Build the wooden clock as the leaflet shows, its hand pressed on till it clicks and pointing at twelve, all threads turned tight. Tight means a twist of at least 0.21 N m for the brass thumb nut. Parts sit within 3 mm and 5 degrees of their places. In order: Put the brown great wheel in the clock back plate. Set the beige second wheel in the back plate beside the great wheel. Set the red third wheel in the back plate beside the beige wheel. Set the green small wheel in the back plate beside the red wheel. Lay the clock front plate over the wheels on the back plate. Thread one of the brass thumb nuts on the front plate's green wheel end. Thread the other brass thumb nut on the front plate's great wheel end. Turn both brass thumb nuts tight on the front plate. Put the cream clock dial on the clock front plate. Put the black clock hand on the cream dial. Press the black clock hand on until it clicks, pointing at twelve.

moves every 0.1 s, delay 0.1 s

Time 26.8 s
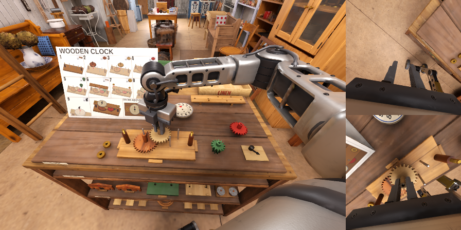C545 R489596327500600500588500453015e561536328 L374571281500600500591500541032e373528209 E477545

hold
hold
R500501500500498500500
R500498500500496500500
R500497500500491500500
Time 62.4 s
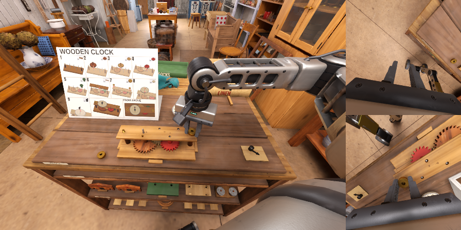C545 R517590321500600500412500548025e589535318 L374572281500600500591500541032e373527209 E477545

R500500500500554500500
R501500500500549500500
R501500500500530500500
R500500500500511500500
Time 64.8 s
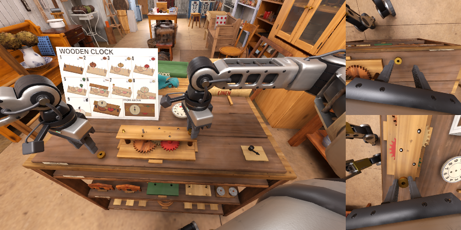C545 R517590321500600500472500596025e589535318 L433595309500600500403500524050e385536253 E477545

L509509505501484500500
hold
hold
hold
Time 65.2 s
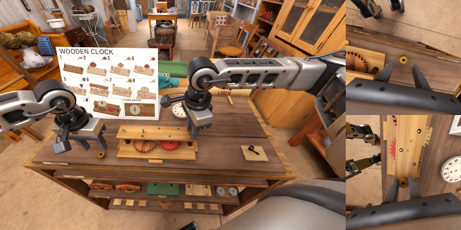C545 R517590321500600500472500596025e589535318 L436598311500600500400500504050e388538257 E477545

hold
hold
hold
L499500500
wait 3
L500503500500493500500
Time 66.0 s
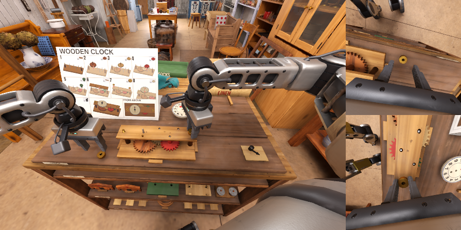C545 R517590321500600500472500596025e589535318 L436598311500600500400500505050e388538257 E477545

L500506499500485500500
L500507499500482500500
L500507500500483500500
L500507501500483500500e501500502
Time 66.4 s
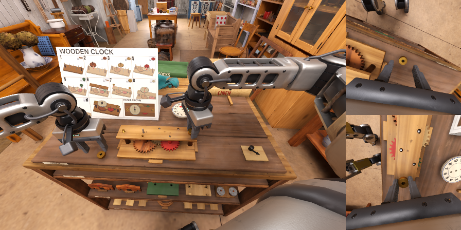C545 R517590321500600500472500596025e589535318 L436600311500600500401500487050e388540256 E477545

L500507500500483500500
L500506500500483500500
L500506500500483499500
L501507500500483500500
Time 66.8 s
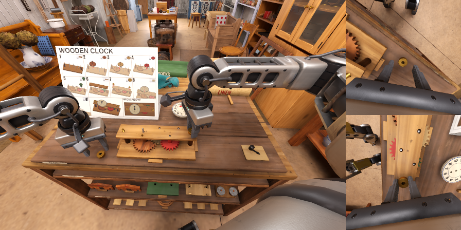C545 R517589321500600500472500596025e589535318 L436602311500600500408500461050e388540257 E477545

L500508500500484500500
L500511500500489500500
L500513500500494500500
L500511500
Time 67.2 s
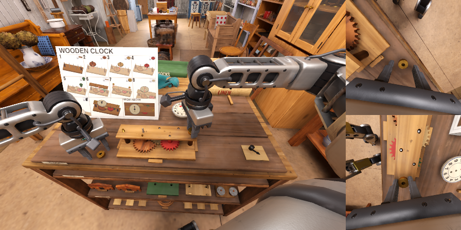C545 R517589321500600500472500596025e589535318 L436606311500600500419500441050e389542256 E477545

L500507500
L500503500500500500500
hold
hold
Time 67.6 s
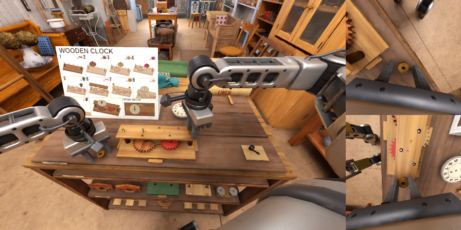C545 R517589321500600500472500596025e589535318 L436609311500600500420500440050e389544257 E477545

L500500499500500500460
L500500499500500500460
L500500500500500500460
L500500500500500500475
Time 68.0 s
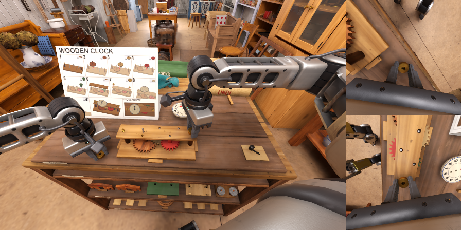C545 R517589321500600500472500596025e589535318 L436609311500600500420500439025e389544256 E477545

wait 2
L500493500500498500500
L500482501500495500500
L503473502500491500500
L506469504500486500500
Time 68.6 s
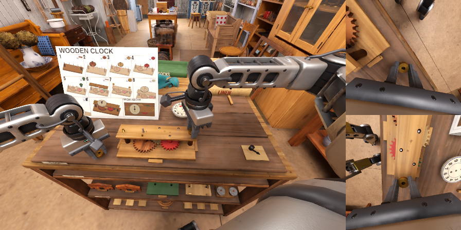C545 R517589321500600500472500596025e589535318 L436606311500600500423500437025e389543256 E477545

L511469506500483500500
L515471509500483500500
L518474511499483500500
L521477513499482500500
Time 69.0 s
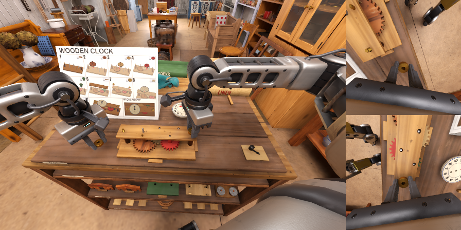C545 R517589321500600500472500596025e589535318 L440592313500600500440500420025e391538261 E477545

L524481514500482500500
L526485516501483500500
L525491515501484500500
L522497513500486500500
